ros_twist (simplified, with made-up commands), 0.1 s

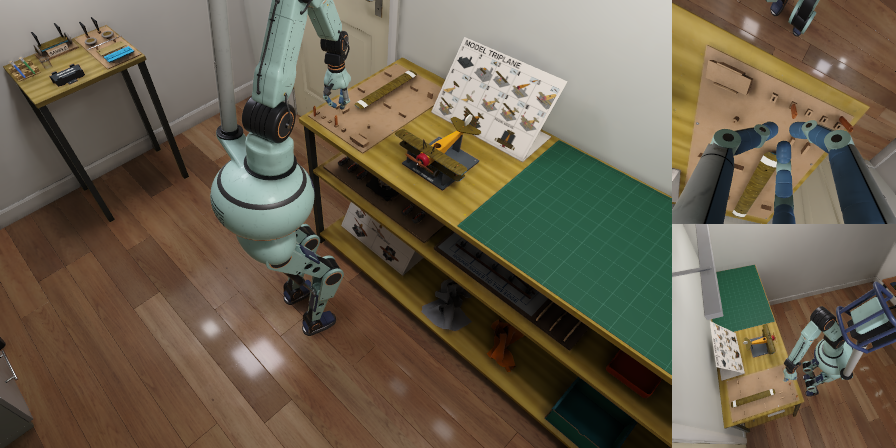R 314 186 919, 3 2 -100, -13 99 1, 16, tips 0 -16 147, 14 8 147, -14 8 147. Base. Camera -410 -1110 2016, 30 57 -77, 86 -51 -4

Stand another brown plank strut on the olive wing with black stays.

twist: {linear: {x: -0.014, y: 0.049, z: -0.100}, angular: {x: -0.05, y: 0.10, z: 0.22}}
gripper: {position: 0.017}
thumb: {thumb_x: 0.000, thumb_y: 0.000, thumb_z: 0.000}
index: {index_x: 0.000, index_y: 0.000, index_z: 0.000}
middle: {middle_x: 0.000, middle_y: 0.000, middle_z: 0.000}
cmd_vel: {linear: {x: 0.000, y: 0.000}, angular: {z: 0.00}}
